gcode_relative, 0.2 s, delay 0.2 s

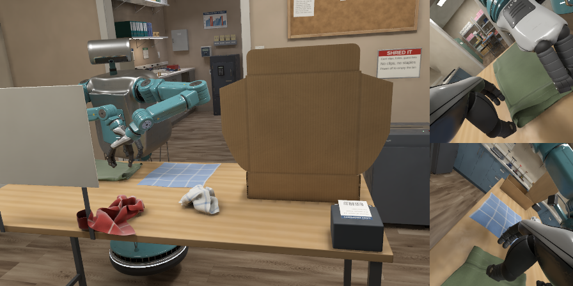R 278 282 72, 0 0 -100, -12 99 0, 50, tips 15 14 124, 21 79 126, 4 80 125. L 397 343 73, 3 -5 -100, -49 87 -6, 50, tips 15 -15 124, 21 -79 125, 4 -79 125. Base. Camera 1341 1499 536, -78 -56 -27, -56 82 -7

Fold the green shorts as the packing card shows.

T1 G91 G1 X0.0 Y0.0 Z0.0 A0.0 B0.0 C0.0 S50.2
T2 G91 G1 X0.4 Y-0.1 Z0.3 A-0.1 B-0.1 C0.0 S50.2
M100 (base) 0.8 24.1 -0.3
